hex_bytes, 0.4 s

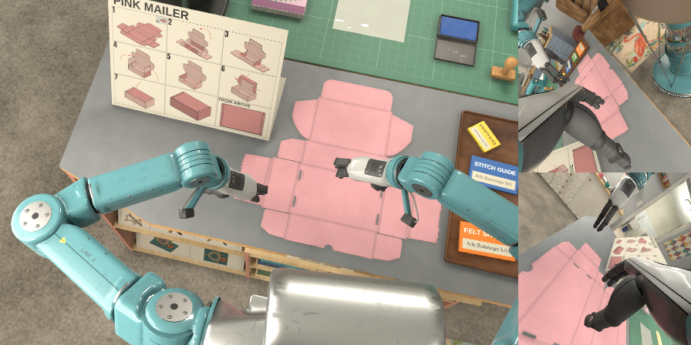R 232 1133 443, 6 98 20, -92 -2 39, 70, tips 15 4 124, 21 89 126, 4 90 125. L -50 1134 411, -23 95 22, -97 -24 4, 96, tips 15 12 123, 21 -106 124, 4 -106 125. Base. Camera 1283, 1 93 38, 100 -1 0

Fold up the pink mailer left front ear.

87F7F1A4880280A7FF44180080080080080080080080080086F776A2E800820806000800800800800800800800800800800800800
